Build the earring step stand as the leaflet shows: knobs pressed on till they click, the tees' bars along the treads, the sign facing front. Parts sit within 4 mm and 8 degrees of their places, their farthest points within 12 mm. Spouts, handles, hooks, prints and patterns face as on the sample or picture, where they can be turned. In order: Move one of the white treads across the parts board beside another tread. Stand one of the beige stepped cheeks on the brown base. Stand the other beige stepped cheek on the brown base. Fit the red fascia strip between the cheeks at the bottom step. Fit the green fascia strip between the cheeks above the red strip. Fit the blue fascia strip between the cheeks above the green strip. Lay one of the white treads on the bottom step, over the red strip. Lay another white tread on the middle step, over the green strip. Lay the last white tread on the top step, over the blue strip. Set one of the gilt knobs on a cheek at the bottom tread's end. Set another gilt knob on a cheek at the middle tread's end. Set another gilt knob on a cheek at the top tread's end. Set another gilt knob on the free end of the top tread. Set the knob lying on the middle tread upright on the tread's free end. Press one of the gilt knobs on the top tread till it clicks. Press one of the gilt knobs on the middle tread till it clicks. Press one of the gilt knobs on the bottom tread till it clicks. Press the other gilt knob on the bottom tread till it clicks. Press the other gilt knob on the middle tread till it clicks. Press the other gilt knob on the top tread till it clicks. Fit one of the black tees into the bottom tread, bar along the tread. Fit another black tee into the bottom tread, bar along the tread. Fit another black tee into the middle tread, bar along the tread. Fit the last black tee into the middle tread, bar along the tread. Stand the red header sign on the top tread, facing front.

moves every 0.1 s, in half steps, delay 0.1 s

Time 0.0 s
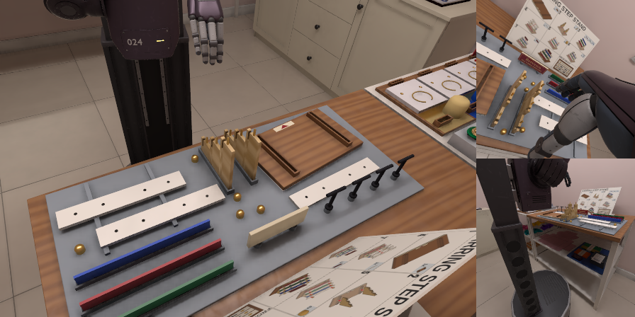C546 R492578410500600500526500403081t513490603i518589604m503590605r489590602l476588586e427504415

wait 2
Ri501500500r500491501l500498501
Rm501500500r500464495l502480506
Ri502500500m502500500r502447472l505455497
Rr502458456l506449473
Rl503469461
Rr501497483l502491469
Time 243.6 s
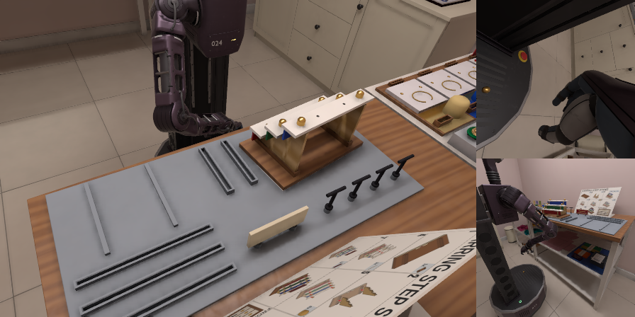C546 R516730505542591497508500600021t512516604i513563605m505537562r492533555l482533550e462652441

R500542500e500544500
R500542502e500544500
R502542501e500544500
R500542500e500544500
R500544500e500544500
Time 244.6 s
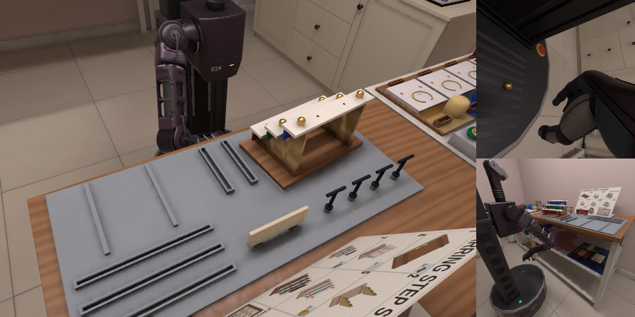C546 R516753505542591497508499600021t512516604i513563605m505537562r492533555l482533550e462675441

R502534500e497542497
R500526500e495534497
R500514500e498520499
Re500506500
hold
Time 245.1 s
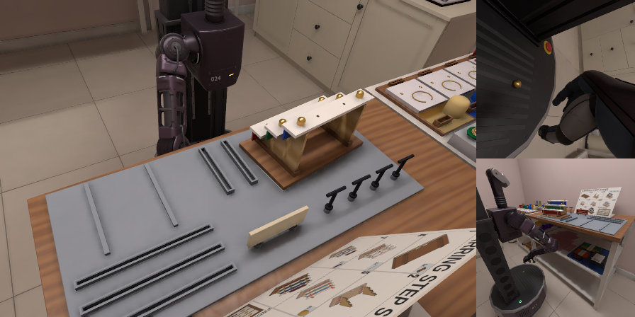C546 R516760505542591497508500600021t512516604i513563605m505537562r492533555l482533550e461684440

R500502502
hold
hold
R496514516t500502500i500499500
R490528533t501507499i501494499m500500499r500500499l500500499
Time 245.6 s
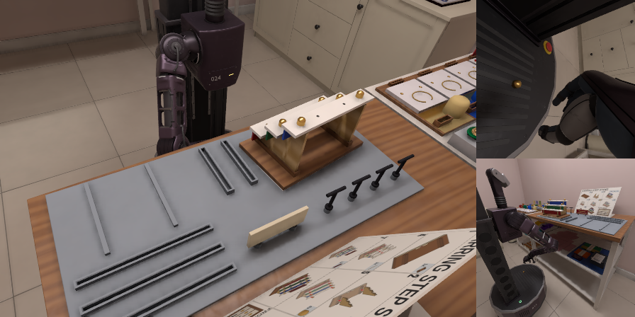C546 R516760505542591497508500600021t512516604i513563605m505537562r492533555l482533550e461684441

R486540551498500500500t500502500i500498500m499500500r500501500l501500500
R483550562t501507499i501493499m500500499r500500499l501500499
R483554556t500498501i500501501m500500501r500500501l500500501
R488552542
R491548523
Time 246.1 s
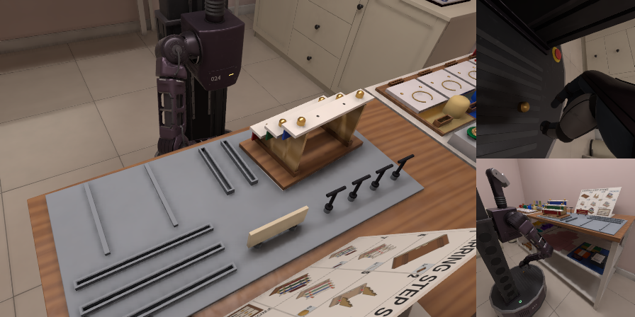C546 R512772518542591496508500600014t513521604i513559605m505536562r492534555l482533550e459693453

R497540511
R499524502
hold
R500500500
hold
R500502500
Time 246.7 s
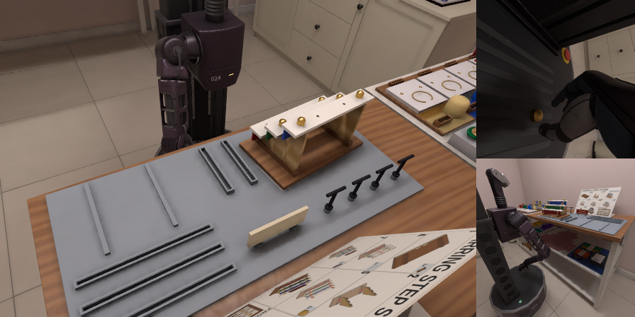C546 R511779521542591496508500600017t513519605i513561606m505536562r492534556l482533550e461696459

R500512500
R500520500
R500522498
R500518498
R500510500
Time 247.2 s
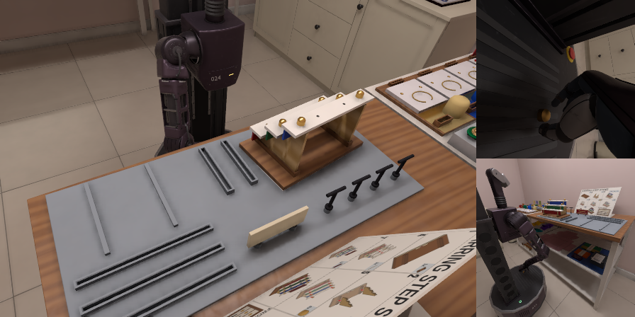C546 R511783520542591496508500600017t513519605i513561606m505536562r492534556l482533550e462697460

hold
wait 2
Rt500507500i500494500
hold
Rt500507500i500494500
Rt500506500i500493500
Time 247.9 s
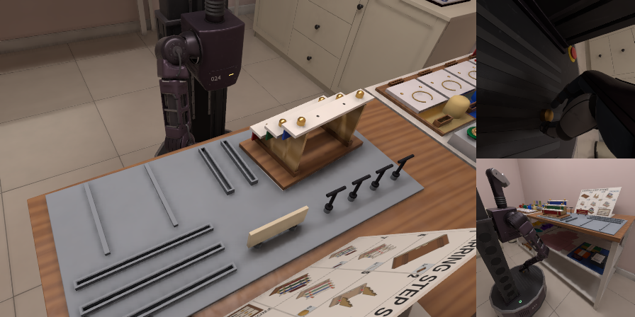C546 R511783520542591496508500600011t513523605i513557606m505536562r492534556l482533550e463697461

Rt500506500i500493500
Rt500502499i500497499
R502502500t500507497i501493497m500500498r500500499l500500499
Rm500500497r500500497l501500498
Rt500508498i501492498
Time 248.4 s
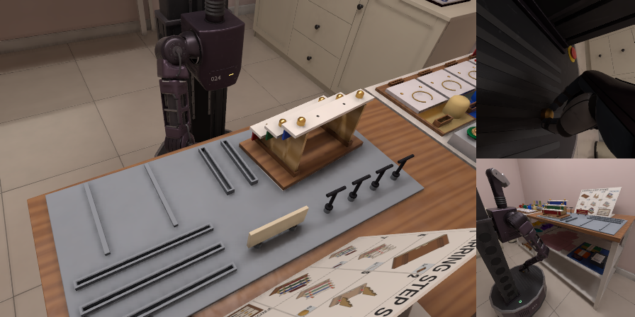C546 R511783520542591496508500600005t513527605i513552606m505537562r492534556l482533550e463697461

Rm500500497r500500497l501500498
Rl500500498
Rt501508498m500500497r500500498l500500498
hold
hold
hold
Rm500500499r500501499l500501499
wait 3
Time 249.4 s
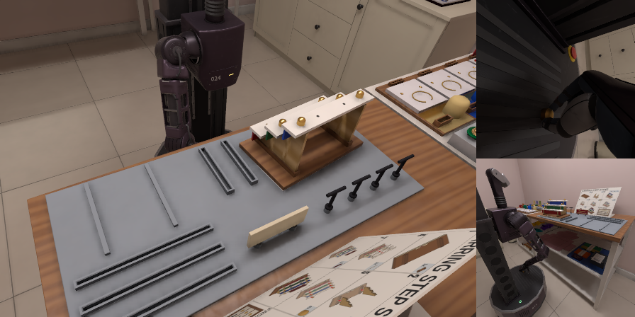C546 R511783520542591496508500600005t513527605i513552606m505537556r492534550l482534545e463697461

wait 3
R500498500
R500496500
R500492500
R500490500
R500492500
hold
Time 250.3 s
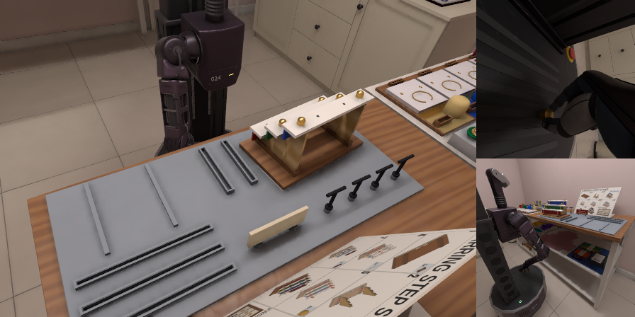C546 R511782520542591496508500600005t513527605i513552606m505537556r492534550l482534545e462697460

hold
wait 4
R502498501
hold
R500498500
hold
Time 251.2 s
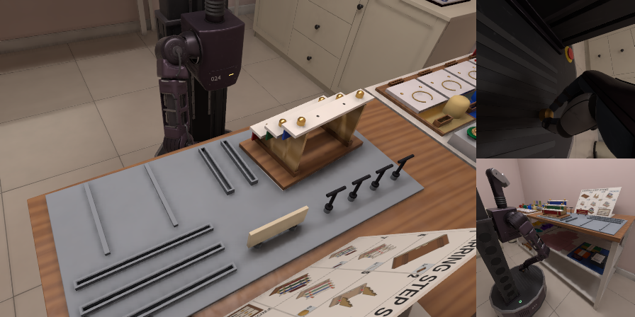C546 R511781520542591496508500600005t513527605i513552606m505537556r492534550l482534545e462697460

hold
R502498500
hold
hold
hold
R500488500
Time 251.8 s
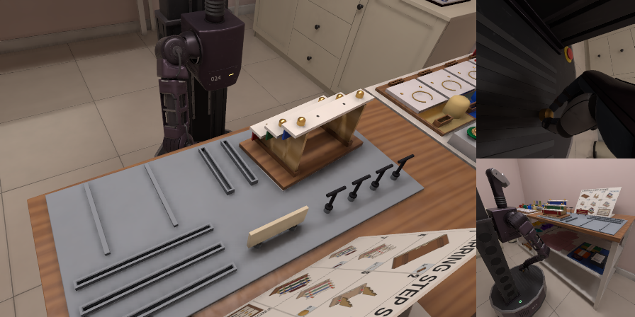C546 R511781520542591496508500600005t513527605i513552606m505537556r492534550l482534545e462697459

R500476500
R501464498
R502458491
R506456482502502500500
R508456473
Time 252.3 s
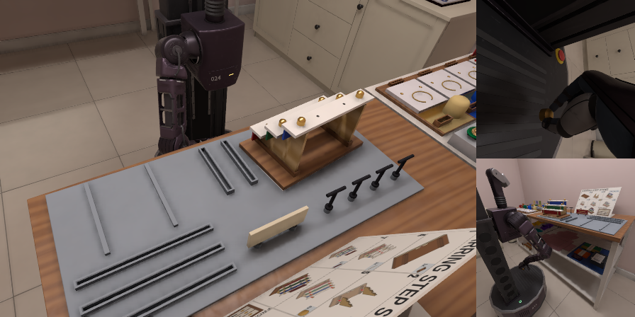C546 R511773519542591496508500600005t513527605i513552606m505537556r492534550l482534545e459695456

R513460464500500500500
R514464457
R514468457
R513472460
R511478468
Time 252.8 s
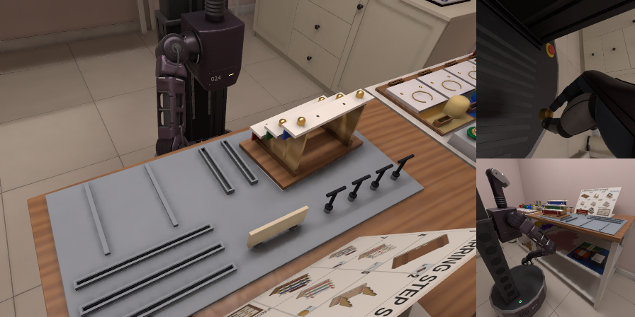C546 R515763509542591497508500600005t513527605i513552606m505537556r492534550l482534545e459688445

R507486480
R504492491
hold
R502500500
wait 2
R500496500
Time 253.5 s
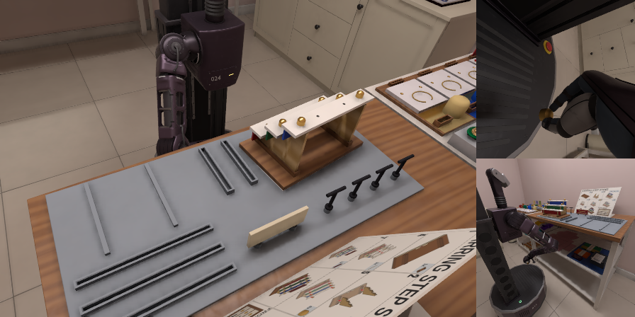C546 R516760505542591497508500600005t513527605i513552606m505537556r492534550l482534545e461684441

R500486502e498486500
R500474502e499474502
R500464502e500462502
R500458500e500458500
R502448500e497454497
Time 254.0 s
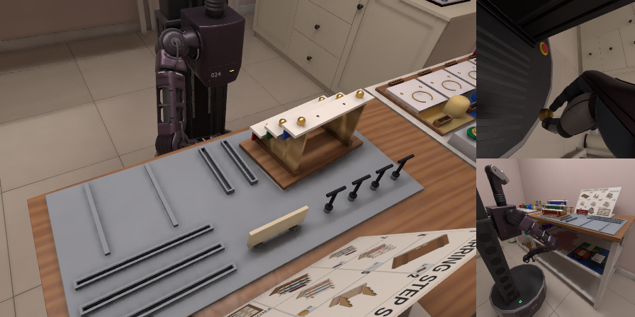C546 R516755505542591497508500600005t513527605i513552606m505537556r492534550l482534545e461679441

R502448500e497456497
R500456500e498458499
R500460500e500458500
R500458502e500458500
R500458502e500458500
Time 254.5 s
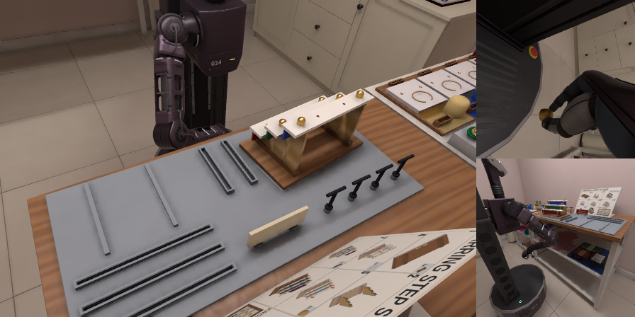C546 R516742505542591497508500600005t513527605i513552606m505537556r492534550l482534545e460667440

R500460500e500458500
R500458500e500456500
R500456500e500456500
R500458500e500458500
R500460500e500460500
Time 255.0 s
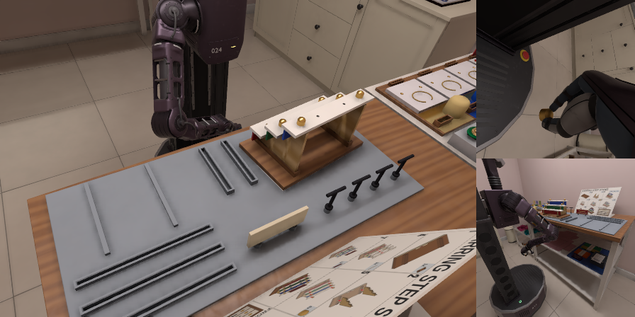C546 R516731505542591497508500600005t513527605i513552606m505537556r492534550l482534545e460656440

R502462501e500460500
R502460501e500460502
R500458502e500458500
R500458500e500458498
R500460500e500458500
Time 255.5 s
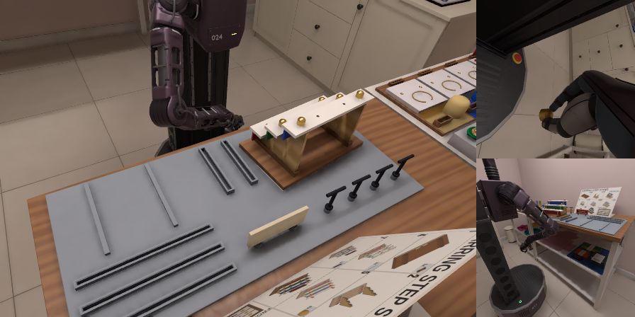C546 R516720505542591497508500600005t513527605i513552606m505537556r492534550l482534545e460645440

R502460501e500458500
R500458502e500458500
R500458500e500458500
R500464500e502460501
R502474501e505464505
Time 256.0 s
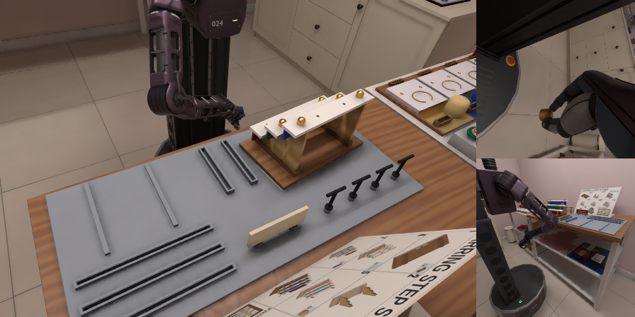C546 R516709505542591497508500600005t513527605i513552606m505537556r492534550l482534545e460634440

R502486501e503478503
hold
hold
hold
hold
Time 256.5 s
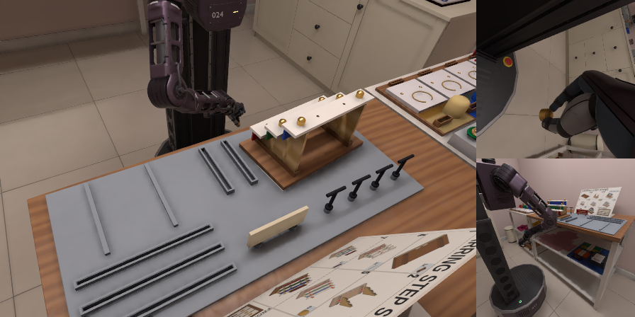C546 R516705505542591497508500600005t513527605i513552606m505537556r492534550l482534545e461629441

R504484491
R510470481
R515454469
R518442458
R519434454
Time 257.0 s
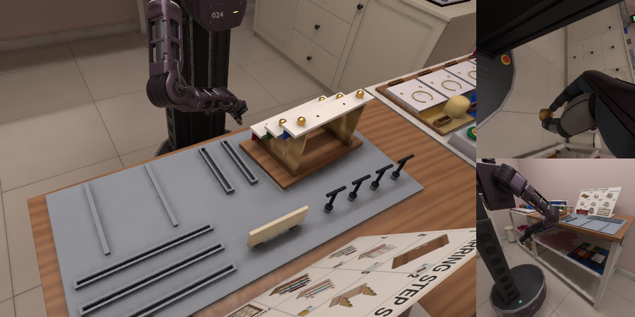C546 R518698500542591497508500600005t513527605i513552606m505537556r492534550l482534545e462625437

R521430453
R521426453
R520424456
R519420460500502500500
R516420465500506500500
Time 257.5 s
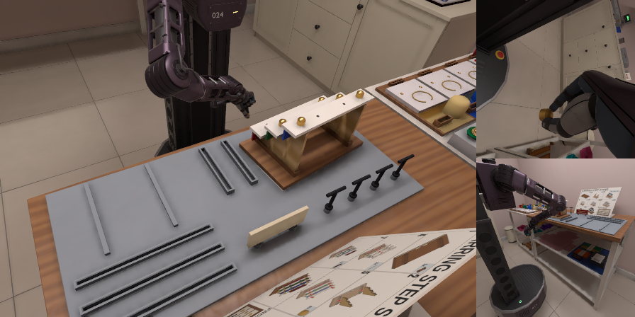C546 R523679487542591497509500600005t513527605i513552606m505537556r492534550l482534545e466607425

R513418470500508500500
R510414475500510500500
R509414479500510500500
R509414479500510500500
R509414479500510500500
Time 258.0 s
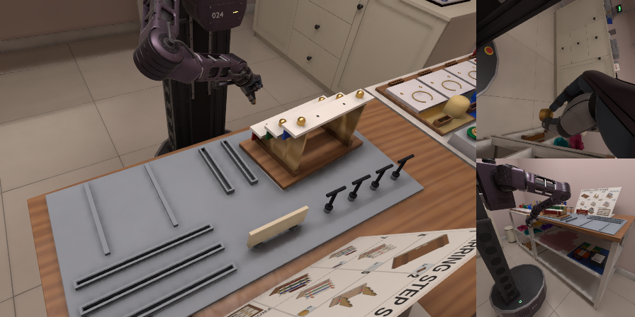C546 R525656480542590493517500599005t513527605i513552606m505537556r492534550l482534545e463590418

R510414481500510500500
R507412480500512500500
R507414480500512500500
R508416473500510500500
R508420465500510500500
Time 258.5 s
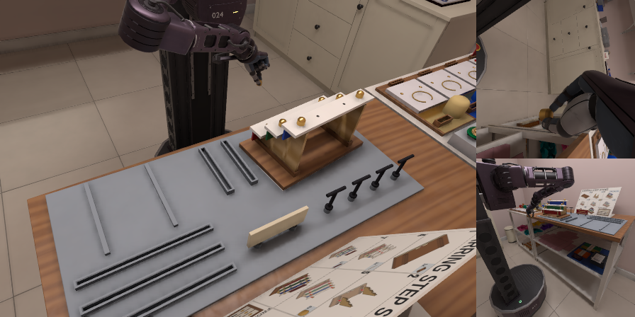C546 R527633474541590489526500596005t513527605i513552606m505537556r492534550l482534545e458572416

R507426455500512500500
R506434443500514500500
R504446433500514500500
R502456425500516500500
R501468421500516502500
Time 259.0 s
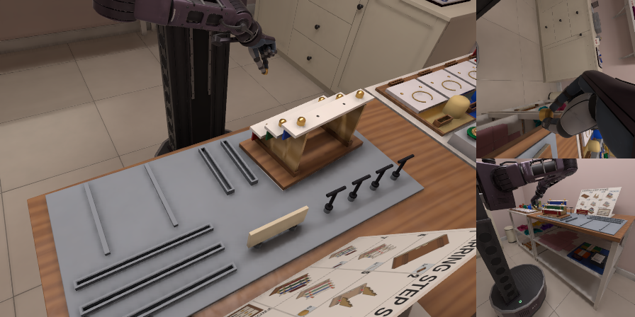C546 R528615459540590484538499593005t513527605i513552606m505537556r492534550l482534545e447559418

R499478416499516502500
R499486414498514500500
R499488414500514500500
R499488414500514500500e483504504
R497490414498514500500
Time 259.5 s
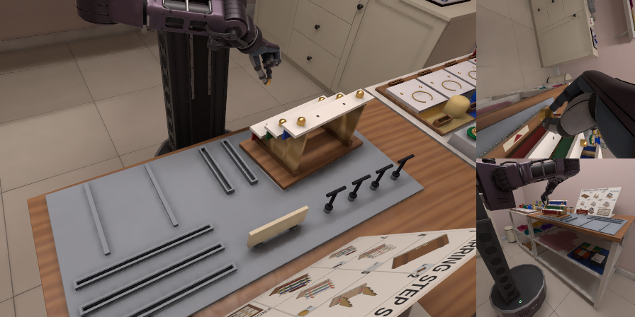C546 R527610435537591480550499587005t513527605i513552606m505537556r492534550l482534545e437562419

R499488414498514500500
R499490414500514500500
R499502424500514500500
R498514435498514500500
R499526455498510500500e503512497
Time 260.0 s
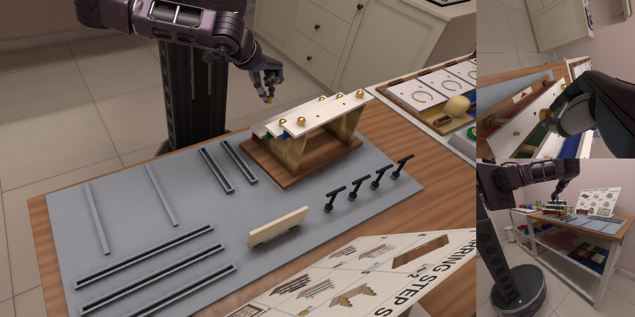C546 R527609413534591475560499580005t513527605i513552606m505537556r492534550l482534545e436564419

R499536473e507514496
R501538487e505516497
R501532496e500512500
R500518502e500506500
hold
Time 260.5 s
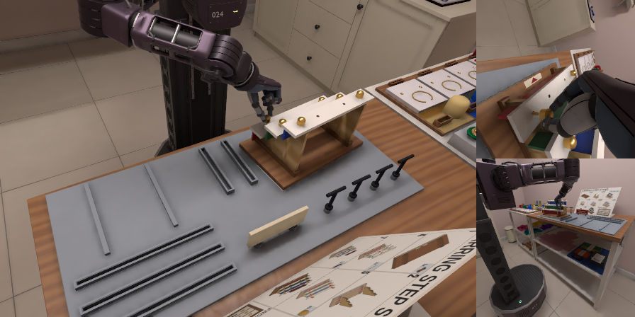C546 R526618407533591474563500578005t513527605i513552606m505537556r492534550l482534545e437567419

hold
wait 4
R501496504
hold
hold
hold
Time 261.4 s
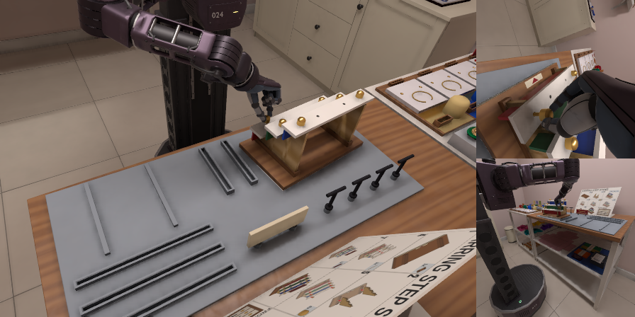C546 R526618407533591474563500578005t513527605i513552606m505537556r492534550l482534545e437567419

R505506503
R507512504
hold
R502502501
hold
hold
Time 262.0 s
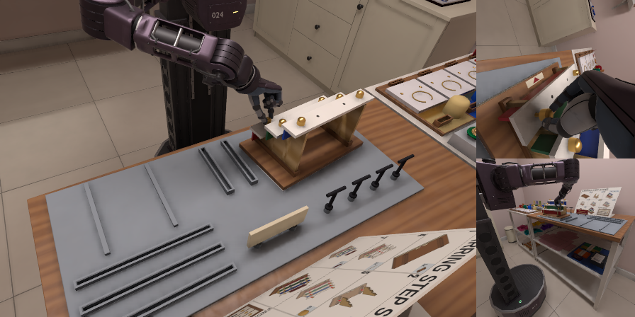C546 R527620407533591474563500578005t513527605i513552606m505537556r492534550l482534545e438568418

R499506502
R499512504
hold
R500502502
hold
hold
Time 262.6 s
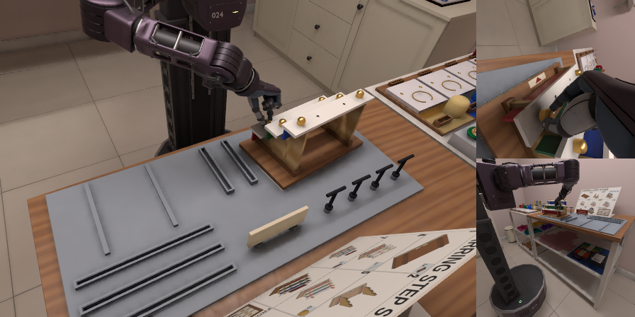C546 R527621408533591474563500578005t513527605i513552606m505537556r492534550l482534545e438569418

R500502502
R500504502
R503504503
Rr499501499
Rt501506498
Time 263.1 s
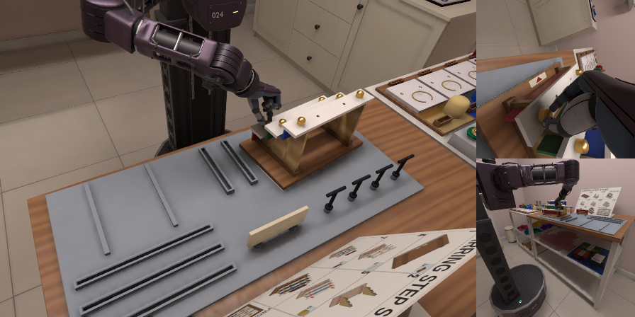C546 R527622407533591474563500578004t513528605i513551606m505537556r492534550l482534545e438570418

R500500502
Rt501505499i501495499
Rt500502500i500498500
Rt500499500i500501500
Rt500497500i500503500
Rt500495500i500505500
Rt501487499i500513499m500500502r500499502l500499502
Rt501490500i500510500m500501503r500499504
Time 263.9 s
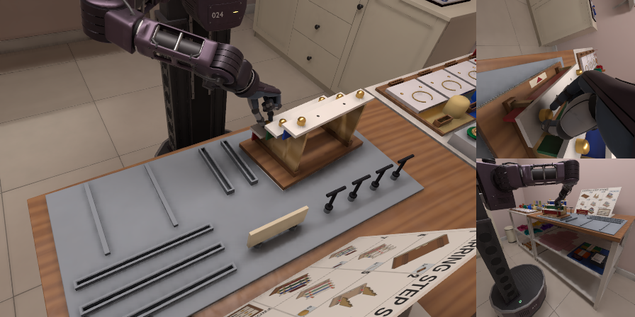C546 R527622408533591474563500578010t512523605i513556606m505537556r491535549l482534545e438570418

Rt500494500m500501503l500499503
Ri500501500m500500504r500500504l501499502
Rm500499504r500500502l501499502
Rr500500502l500500501
Rl500500501
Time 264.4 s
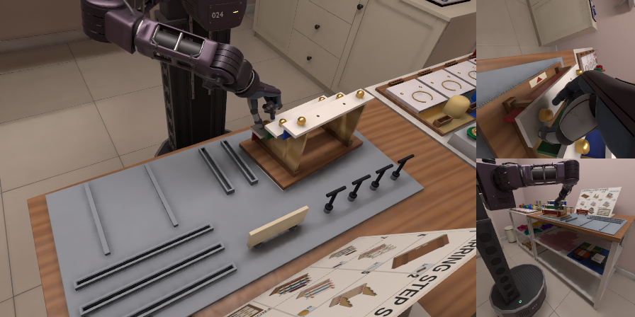C546 R527622408533591474563500578023t512515605i513564605m505537562r491534555l482532549e438570418

hold
hold
hold
R500494502
R500488502
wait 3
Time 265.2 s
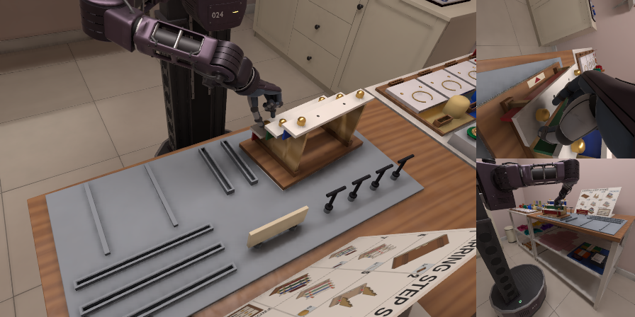C546 R527621407533591474563500578023t512515605i513564605m505536562r491534555l482532550e438569418

hold
Rt513505500i500509500m500500505r500500501
Rt535523494i502527496m499509526r500500514l500499503
Rt543541480i505545485m497545542r497522540l497506524
Rt530553467i507542480m498582523r493566538l489536537
Rt503551463i507525484m500581494r494582512l480563521
Rt488535475i505510492r497563486l486560499
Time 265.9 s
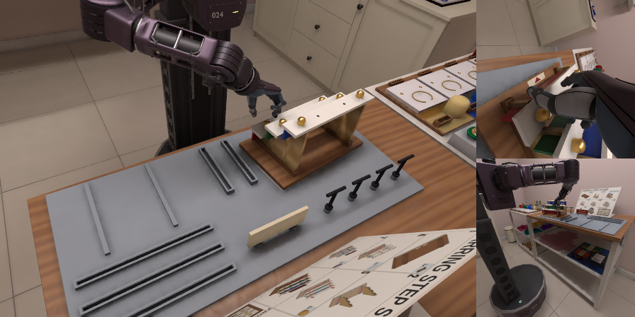C546 R527621407533591474563500578028t559553587i517607593m503580607r488557597l479539576e438569418

Rt491514490i503505495m501509493r501520490l497535486
Rt496501500i500486509m500494505r501503497l500512491
Rt500490510i497443512m500457518r501482511l502497502
Rt494482517i495421485m500420497r504438507l507464513
Rt483475518i496440458m501423463r506419475l514435494
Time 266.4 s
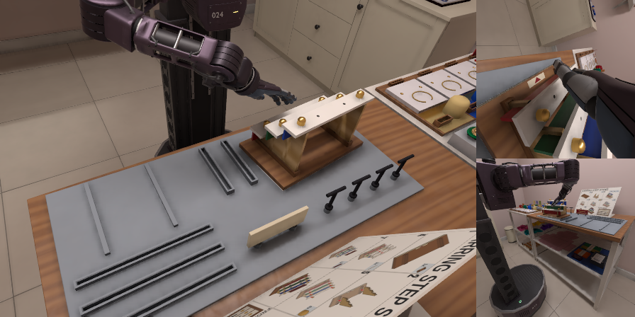C546 R527621407533591474563500578008t550582567i521595598m504611600r486611591l465599576e438569418

Rt480481513i498475461m502455451r504442453l514443469
Rt486490505r502479458l513472461
Ri500500495m500499490l505496477
Rt498497500i500501496m500500495r500500495
Rt499497500m500501496r500501496l500500496
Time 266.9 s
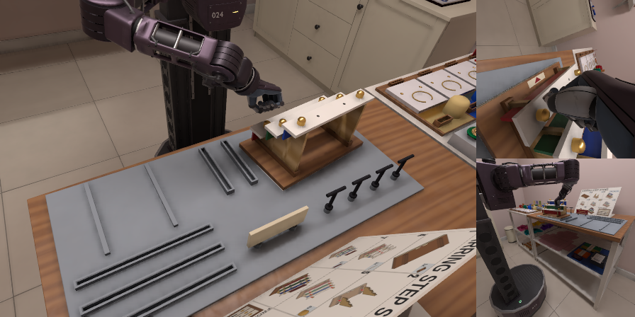C546 R527621407533591474563500578000t530558585i517535556m505533558r492531553l482531550e438569418

R504496501502506500500
R506492499506514499500
R509488496510522499500
R513484493512528499500
R516484490514532499500
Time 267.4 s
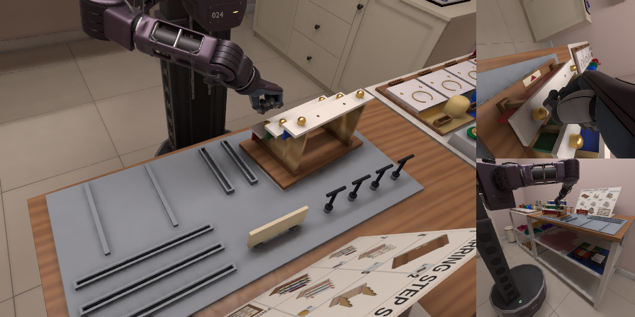C546 R528619407531591474570496572000t529555585i517536553m505534554r492532549l482531546e438568418

R516482490514534497500e499478502
R514484490514536497500
R513484493514536499500
R513484493514534499500
R515484492514534499500
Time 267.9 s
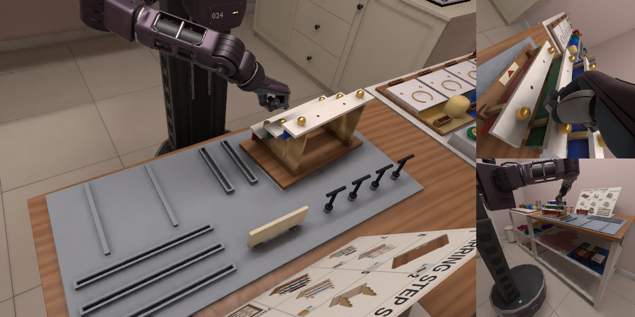C546 R531616404525594478588487546000t529555585i517536553m505534554r492532549l482531546e439563419

R515484492514534497500
R513484493514536497500
R511486493514536499500
R511486493514534499500e518456506
R513486493514534499500e516460506
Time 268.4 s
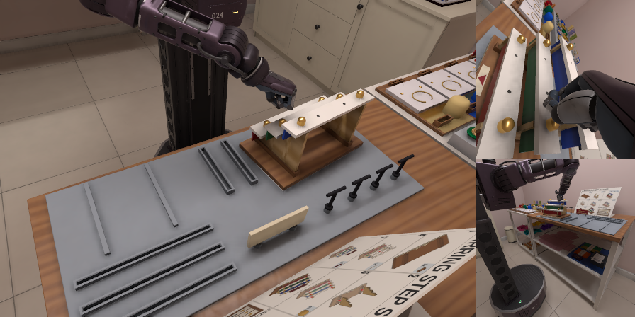C546 R534612401521596483597481514000t529555585i517536553m505534554r492532549l482531546e441556419

R513486493514534499500e516468506
R511488493516536498500e514476505
R511488493516536496500e511482503
R511488493514536497500e509490502
R511490493514536499500e506504499
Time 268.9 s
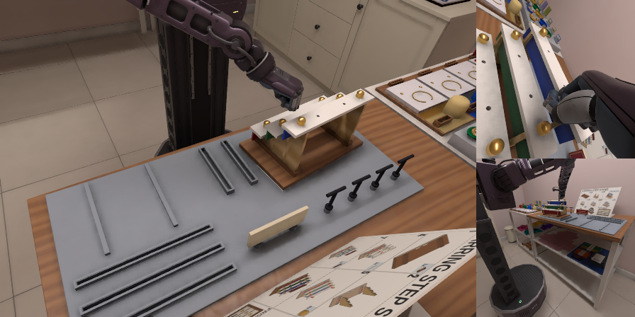C546 R537609399519598490596479480000t529555585i517536553m505534554r492532549l482531546e445548421

R509488494514536499500
R509490494516536498500
R509490496514534497500
R509490496514534499500
R509490496514534499500
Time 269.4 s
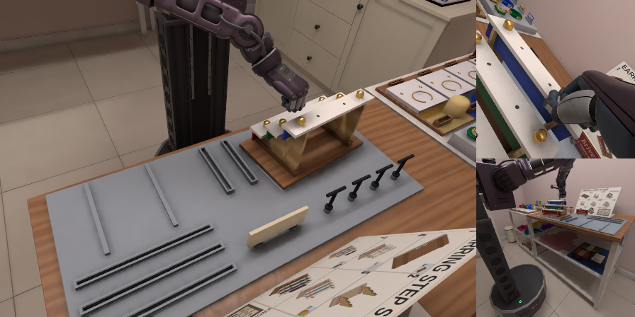C546 R539606397519598497584482449000t529555585i517536553m505534554r492532549l482531546e448548420

R511490493514534499500
R521480484514534497500
R531474478514530497500
R525486483510522499500
R513500493506514500500
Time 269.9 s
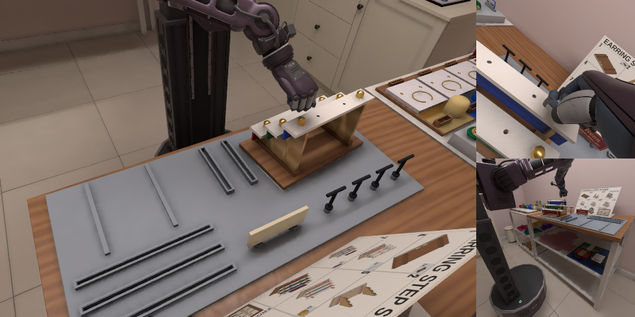C546 R544602393521598504564489424000t529555585i517536553m505534554r492532549l482531546e454547420

R502504500502508500500e509494502
hold
hold
hold
R500508502498498500500
